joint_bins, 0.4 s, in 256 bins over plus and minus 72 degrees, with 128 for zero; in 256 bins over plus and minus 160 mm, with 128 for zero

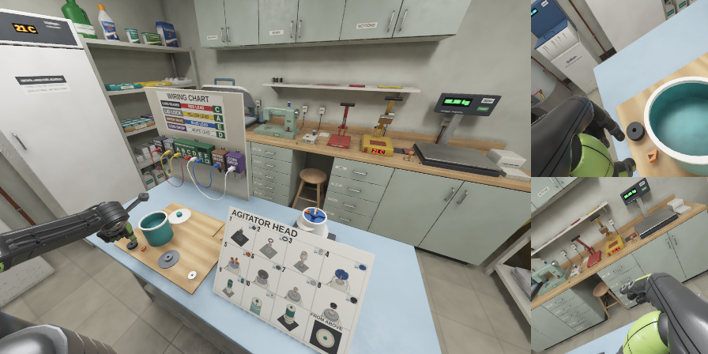R joints 66 104 -47 113 -57 36 -122, 440 -364 471, 40 83 -38, 90 -44 -4, 96, tips 15 -12 123, 21 106 124, 4 106 125, -13 107 122, -28 104 102. L joints 96 104 -117 97 45 -64 103, 296 681 106, 13 0 -99, -2 -100 0, 13, tips 15 -27 125, 15 -67 126, 7 -43 74, -10 -40 66, -21 -39 59. Torso joints 459. Base. Camera 102 37 650, 77 35 -53, 41 -91 0

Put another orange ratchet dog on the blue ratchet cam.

128 128 128 128 128 128 128 255 128 128 128 128 128 128 128 128 128 128 128 128 128 128 128 125 124 122 124 126 136 136 33 128 128 128 128 128 128 128 128 128 128 128 128 128 128 128 128 128 128 128
